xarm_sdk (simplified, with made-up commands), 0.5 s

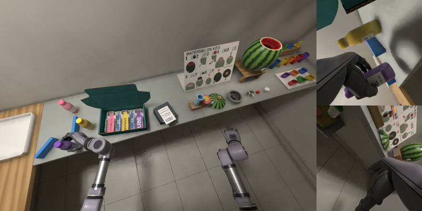R 352 -491 740, -5 -49 -87, 100 -3 -4, 96, tips 15 -12 123, 26 105 124, 5 106 125, -16 106 122, -40 102 103. L 305 508 862, -42 88 -23, -90 -43 0, 44, tips 15 -18 124, 23 -76 126, 5 -77 125, -13 -77 121, -33 -72 110. Base. Camera 222 -1 1543, 44 0 -90, -1 -100 0
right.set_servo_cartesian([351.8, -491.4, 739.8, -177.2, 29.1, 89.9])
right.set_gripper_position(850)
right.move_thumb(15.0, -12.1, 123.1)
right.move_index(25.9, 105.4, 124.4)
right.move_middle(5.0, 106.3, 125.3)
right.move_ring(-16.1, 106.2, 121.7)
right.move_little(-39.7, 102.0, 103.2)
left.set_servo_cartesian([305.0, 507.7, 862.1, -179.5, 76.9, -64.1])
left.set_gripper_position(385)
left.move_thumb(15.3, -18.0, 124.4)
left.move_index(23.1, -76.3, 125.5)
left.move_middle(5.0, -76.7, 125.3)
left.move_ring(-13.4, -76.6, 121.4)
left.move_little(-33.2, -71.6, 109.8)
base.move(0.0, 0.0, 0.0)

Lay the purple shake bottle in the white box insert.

right.set_servo_cartesian([351.8, -491.2, 739.7, -177.2, 29.1, 89.9])
right.move_thumb(15.0, -12.0, 123.1)
right.move_ring(-16.1, 106.2, 121.8)
left.set_servo_cartesian([307.4, 502.1, 876.8, -179.4, 77.0, -63.9])
left.set_gripper_position(253)
left.move_thumb(16.0, -34.7, 121.4)
left.move_index(22.2, -65.3, 123.7)
left.move_middle(5.0, -71.2, 124.3)
left.move_ring(-13.4, -74.6, 121.6)
left.move_little(-33.6, -71.3, 109.8)
base.move(-0.1, 0.0, 0.0)
